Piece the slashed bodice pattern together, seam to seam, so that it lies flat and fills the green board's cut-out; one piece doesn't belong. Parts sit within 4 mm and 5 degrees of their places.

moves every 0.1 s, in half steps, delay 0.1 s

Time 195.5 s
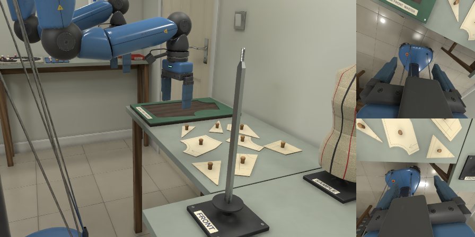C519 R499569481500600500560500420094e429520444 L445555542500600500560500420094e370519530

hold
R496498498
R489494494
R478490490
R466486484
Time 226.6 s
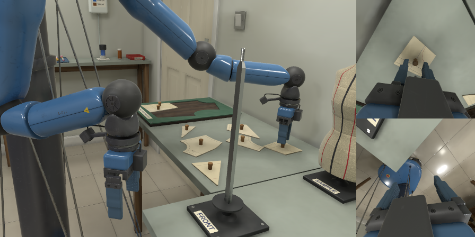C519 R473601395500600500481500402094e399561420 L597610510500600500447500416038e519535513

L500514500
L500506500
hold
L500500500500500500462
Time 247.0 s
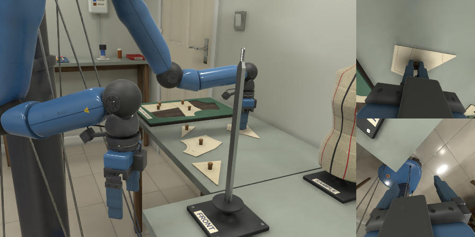C519 R473601395500600500481500402094e399561420 L568613553500600500513501401014e492555528

L496478503500498500500
L485464506500490500500
L471454512500480500500
L447454526500462500500
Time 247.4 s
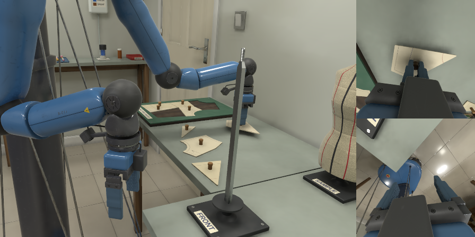C519 R473601395500600500481500402094e399561420 L566607554500600501519501402014e491556529

L423462538500446500500
L408478543499434502500
L403492545499430502500
L402498547500428500500
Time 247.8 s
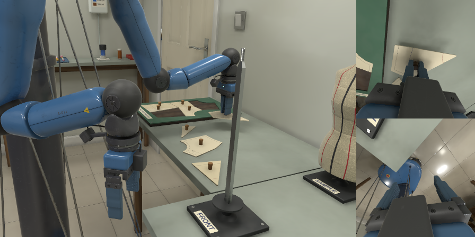C519 R473601395500600500481500402094e399561420 L549600562500600500558500418014e481560529

L401500548500428500500
L402500547499428502500
L402500547499428502500
L401500548502428501500
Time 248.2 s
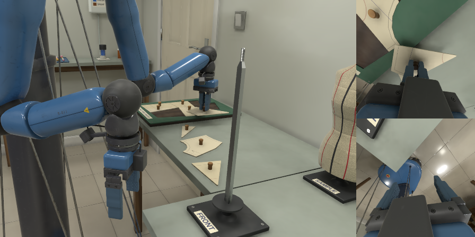C519 R473601395500600500481500402094e399561420 L527600572500600500592499461014e467564527

L401500548502428501500
L403502548499430502500
L403502548499430502500
L410506544502434501500
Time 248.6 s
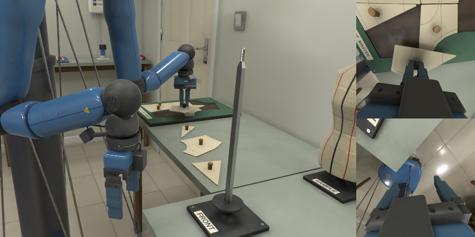C519 R473601395500600500481500402094e399561420 L505600583501600499599500515014e458566524

L420512538502442501500
L438522530501454503500
L456526522501468503500
L475524512500482500500
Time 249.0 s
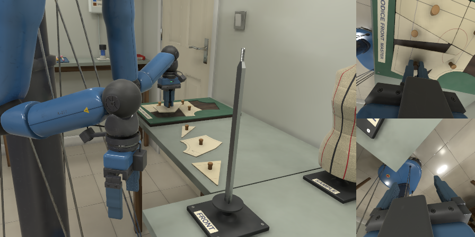C519 R473600395500600500481500402094e399561420 L490604590500600500585500553014e454566522

L490518506
L499510502
hold
L500500500
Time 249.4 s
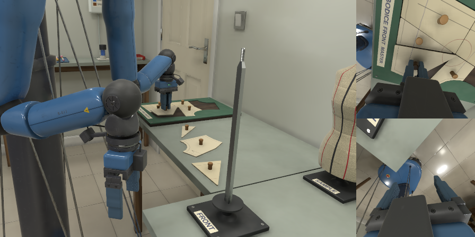C519 R473601395500600500481500402094e399561420 L487607591500600500582500557014e453566522

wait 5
L501502498500498500500
L501508498
L501512498
L500510500
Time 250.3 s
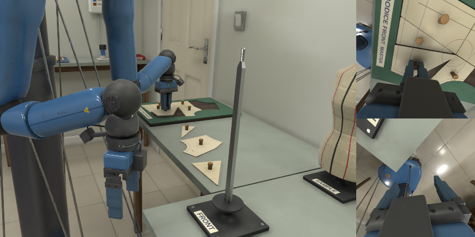C519 R473601395500600500481500402094e399561420 L487608591500600500582500558014e453566521

L500508500
L500506500
hold
hold
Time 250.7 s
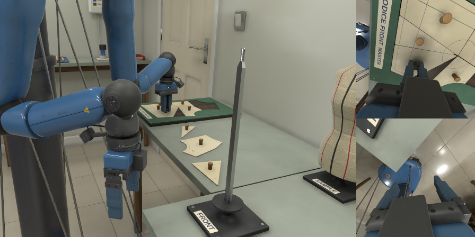C519 R473600395500600500481500402094e399560420 L488610591500600500582500558014e453566521

L500500500500500500524
hold
hold
hold
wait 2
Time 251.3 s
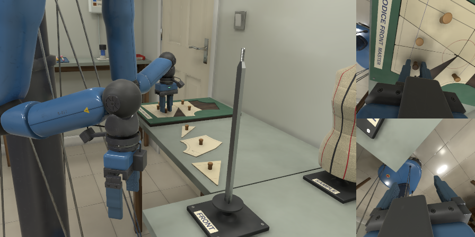C519 R473601395500600500481500402094e399561420 L488610591500600500582500558034e453566521

hold
hold
L500492500
L502482496
L511470488
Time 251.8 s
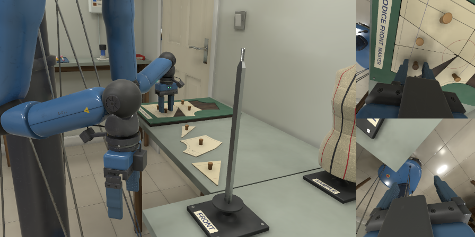C519 R473601395500600500481500402094e399561420 L488610591500600500582500558038e453566521

L522462476500498500500
L538470455
L551482436
L554492422500498500500
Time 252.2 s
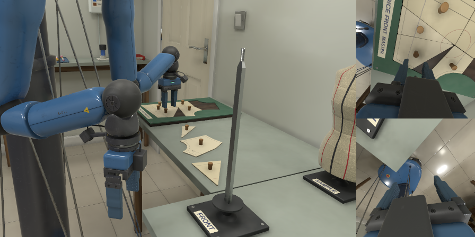C519 R473600395500600500481500402094e399560420 L493603586500600500581500558038e453566520

L553498415
L548502408500498500500
L542506407
L533508413498498499500
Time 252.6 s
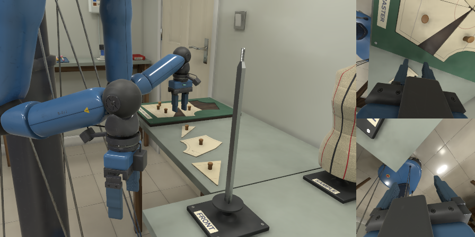C519 R473601395500600500481500402094e399561420 L504602567499600501580500559038e449566514

L523510424
L516514438
L511516454499498497500
L506516472
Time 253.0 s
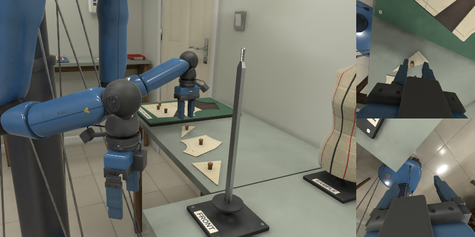C519 R473601395500600500481500402094e399561420 L510604550499600500580500560038e444566511

L503514486
hold
hold
hold
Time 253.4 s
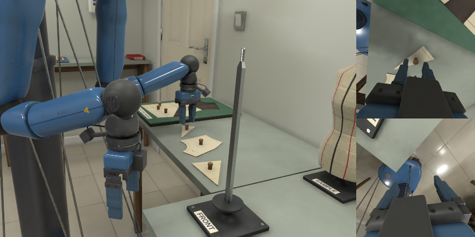C519 R473601395500600500481500402094e399561420 L511607546500600500579500561038e441566511

hold
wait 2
L500508500
L500516500
L500520500499500502500
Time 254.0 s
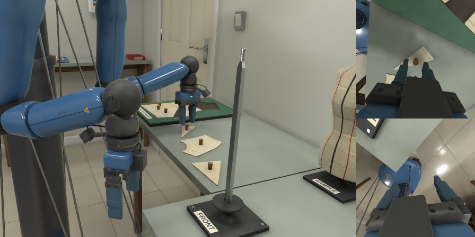C519 R473601395500600500481500402094e399560420 L511608546500600500579500561038e441566510

L500522500
L500520500
L500514500
hold
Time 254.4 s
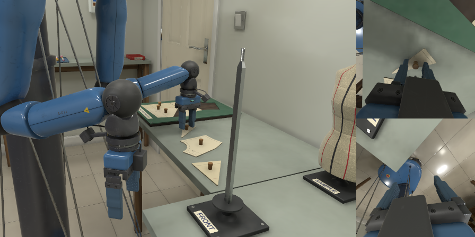C519 R473601395500600500481500402094e399561420 L511613546500600500579500561038e441566510

hold
L500500500500500500462
hold
hold
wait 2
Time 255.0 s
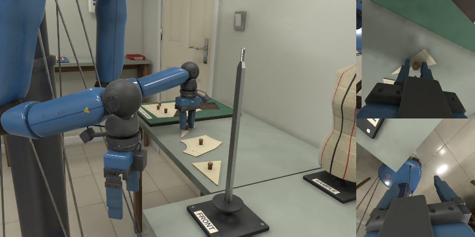C519 R473601395500600500481500402094e399561420 L511613546500600500579501561024e441566510

hold
hold
hold
L499490502500502500500
L498480504500506500500
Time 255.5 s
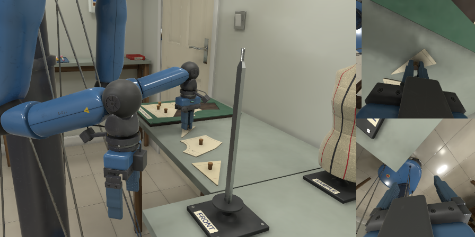C519 R473601395500600500481500402094e399561420 L511613546500600500580501561014e441566510

L497468510500518500500
L497460519500534500500
L495462529500552500500
L494470536500564500500
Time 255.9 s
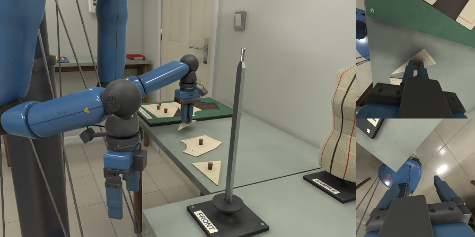C519 R473601395500600500481500402094e399560420 L510606549500600500590500544014e442566511

L494478540502572501500
L493484542502576501500
L493490542500576500500
L492494539500576500500
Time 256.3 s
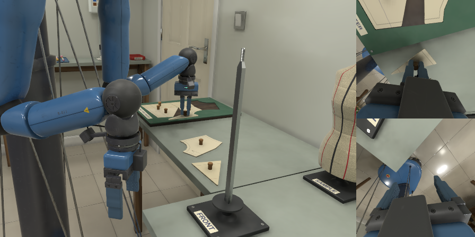C519 R473601395500600500481500402094e399561420 L509601558500600500600500490014e447566513

L492494539500574500500
L493496542500574500500
L493498542502576501500
L493500542502576501500
